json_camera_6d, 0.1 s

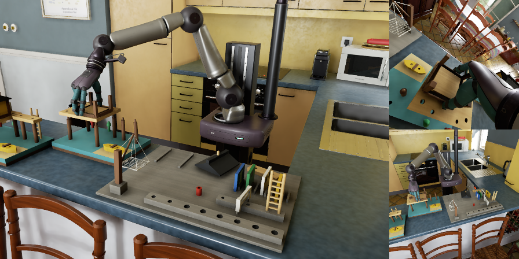R -371 -76 1109, -3 93 36, -42 31 -85, 90, tips 15 -5 124, 24 100 126, 7 99 126, -10 43 56, -22 42 51. Base. Camera 496, 3 -93 -36
{"arm": {"position": [-0.371, -0.076, 1.109], "rotation": [0.905, 0.179, -0.387, -0.425, 0.314, -0.849], "gripper": 0.090, "thumb": [0.015, -0.005, 0.124], "index": [0.024, 0.100, 0.126], "middle": [0.007, 0.099, 0.126], "ring": [-0.010, 0.043, 0.056], "little": [-0.022, 0.042, 0.051]}, "base": [0.000, 0.000, 0.000]}

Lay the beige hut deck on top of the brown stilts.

{"arm": {"position": [-0.371, -0.075, 1.109], "rotation": [0.901, 0.185, -0.392, -0.432, 0.306, -0.848], "gripper": 0.075, "thumb": [0.016, 0.021, 0.125], "index": [0.023, 0.092, 0.128], "middle": [0.006, 0.086, 0.126], "ring": [-0.011, 0.043, 0.055], "little": [-0.022, 0.042, 0.051]}, "base": [0.000, 0.000, 0.000]}
